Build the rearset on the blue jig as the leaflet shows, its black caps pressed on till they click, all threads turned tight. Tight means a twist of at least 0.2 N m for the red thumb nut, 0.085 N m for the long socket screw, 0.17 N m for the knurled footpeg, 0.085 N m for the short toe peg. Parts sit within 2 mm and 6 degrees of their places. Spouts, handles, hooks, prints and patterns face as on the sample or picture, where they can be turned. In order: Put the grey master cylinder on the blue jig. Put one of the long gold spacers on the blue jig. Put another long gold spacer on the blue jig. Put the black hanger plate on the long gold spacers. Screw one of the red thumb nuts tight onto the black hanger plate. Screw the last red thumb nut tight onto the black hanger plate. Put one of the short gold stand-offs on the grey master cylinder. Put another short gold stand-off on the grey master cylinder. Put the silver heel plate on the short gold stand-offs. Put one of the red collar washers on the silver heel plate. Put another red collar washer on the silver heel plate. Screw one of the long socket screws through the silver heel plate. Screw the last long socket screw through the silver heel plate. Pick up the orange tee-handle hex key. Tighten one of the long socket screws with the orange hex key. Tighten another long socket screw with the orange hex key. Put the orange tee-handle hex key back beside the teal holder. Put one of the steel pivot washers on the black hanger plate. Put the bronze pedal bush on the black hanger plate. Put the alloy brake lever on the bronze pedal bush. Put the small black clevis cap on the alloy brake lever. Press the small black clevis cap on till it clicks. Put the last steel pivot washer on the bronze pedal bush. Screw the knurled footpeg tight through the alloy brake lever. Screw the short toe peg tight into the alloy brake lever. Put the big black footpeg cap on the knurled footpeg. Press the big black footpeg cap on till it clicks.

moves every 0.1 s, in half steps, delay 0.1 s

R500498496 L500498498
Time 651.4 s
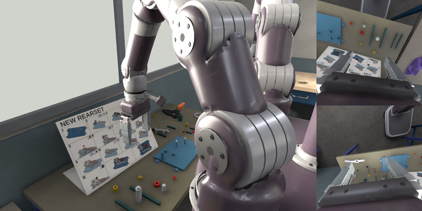C523 R600578478500600500445499416094e589471430 L480592404499600501445500416094e502484361

B501497501
B503490502
B505480504
B508470506
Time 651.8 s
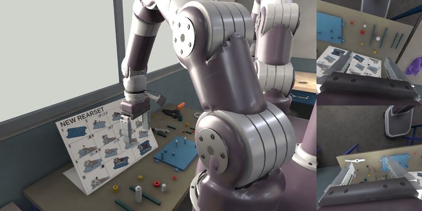C523 R600578480500600500446500416094e589471432 L480592405500600501446501416094e502484363

L505500506 B511462508
B513455509
B515447510
B516443511
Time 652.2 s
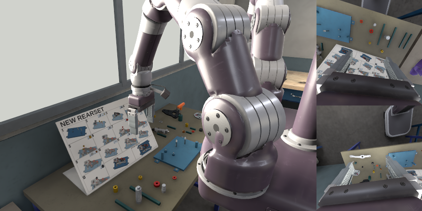C523 R603578498500600500448500415094e592471448 L485592421499600501448500415094e507484377

B517441512
B517439513
B517439513
B517442512
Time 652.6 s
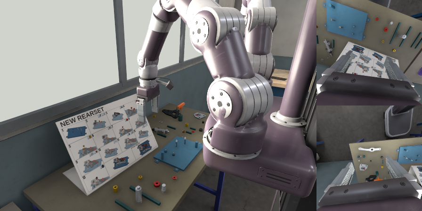C523 R605578526500600499451499413094e596471474 L490592444499600500451500413094e513484400

B516446510
B514451510
R500496494 B511458509
B509466507
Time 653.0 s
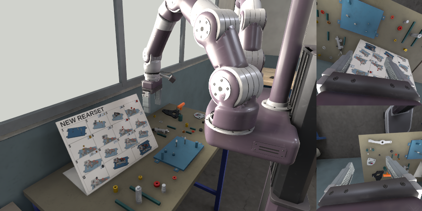C523 R605579550500600499454499411094e598471498 L493592465499600500454500411094e519484422

B507474505
B504485503
hold
hold
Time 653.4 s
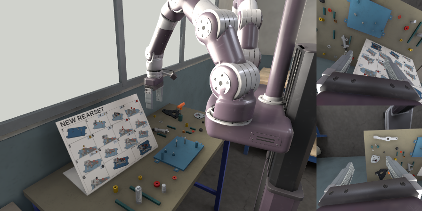C523 R606579560500600499455499411094e600471510 L495592473499600500455500411094e521483433

hold
hold
hold
hold
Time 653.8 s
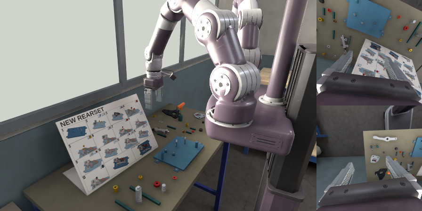C523 R606578559500600500455500411094e600471510 L495592472499600501455500411094e521484433

hold
hold
R500496494 L500498494
R500502496 L500502496
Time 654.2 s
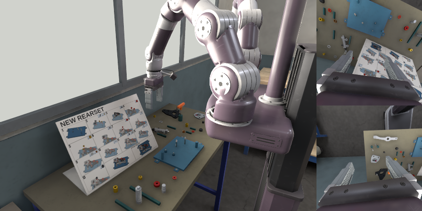C523 R606578560500600499455499411094e600471510 L495592472499600500455500411094e521484433

R502514498e500516502 L502512498e500516502
R502526498e500530500 L502526500e502530500
R500538498e500540500 L502540498e500540500
R500548498e500546506 L500548498e498546504
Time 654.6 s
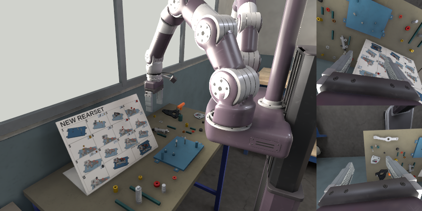C523 R606583560500600499455499411094e600475511 L495596473499600500455500411094e521487433

R500550496e502548508 L500552496e498548504
R500542496e500544504 L500544498e500544502
R502538498e500542500 L500538498e500540500
R502538498e500542500 L500536498e500540500
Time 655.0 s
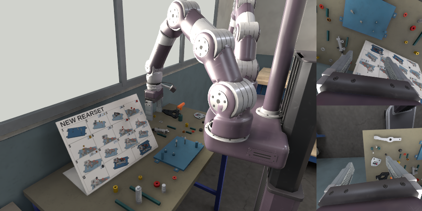C523 R606594560500600499455499411094e600484512 L495607473499600500455500411094e521497434

R500536496e500540500 L500538496e500540500
R500536496e500540500 L502538496e502540500
R500538498e500542500 L502538498e502542500
R502540498e500544502 L500540498e500544500
